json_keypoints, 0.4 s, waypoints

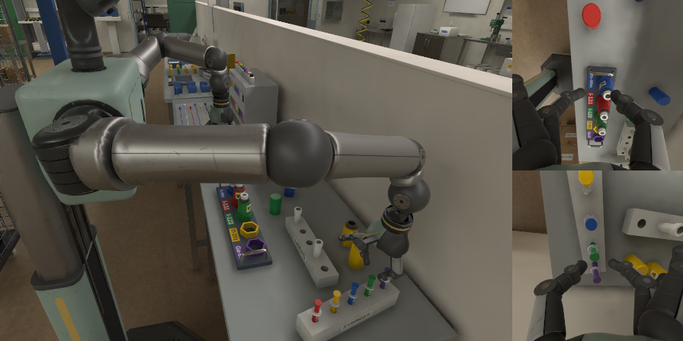R 661 -279 149, -3 11 -99, -24 96 11, 31, tips 0 -25 145, 23 102 129, 0 24 146, -23 98 133. L 376 373 216, 0 -1 -100, 100 2 0, 37, tips 0 29 145, 23 -102 129, 0 -27 146, -23 -101 131. Base. Camera 248 -739 721, 20 85 -49, 98 -22 2
{"right": {"points": [664.0, -292.0, 267.9, 666.9, -303.8, 145.7, 654.5, -254.3, 151.5], "thumb": [0.0, -25.2, 144.7], "index": [23.0, 102.1, 129.2], "middle": [0.0, 23.9, 146.4], "ring": [-23.0, 98.3, 133.0]}, "left": {"points": [375.6, 374.1, 336.2, 404.7, 374.0, 216.3, 347.3, 372.8, 216.1], "thumb": [0.0, 28.5, 144.7], "index": [23.0, -102.2, 129.4], "middle": [0.0, -26.6, 146.3], "ring": [-23.0, -101.1, 130.6]}, "base": [0.0, 0.0, 0.000]}

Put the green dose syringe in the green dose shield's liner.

{"right": {"points": [664.1, -292.6, 260.9, 666.6, -303.7, 138.8, 654.5, -255.5, 144.4], "thumb": [0.0, -24.6, 144.5], "index": [23.0, 102.2, 129.1], "middle": [0.0, 22.9, 146.4], "ring": [-23.0, 102.4, 129.0]}, "left": {"points": [375.5, 374.1, 336.2, 404.8, 374.0, 216.3, 347.2, 372.7, 216.1], "thumb": [0.0, 28.3, 144.7], "index": [23.0, -102.1, 129.5], "middle": [0.0, -26.7, 146.3], "ring": [-23.0, -103.3, 128.4]}}
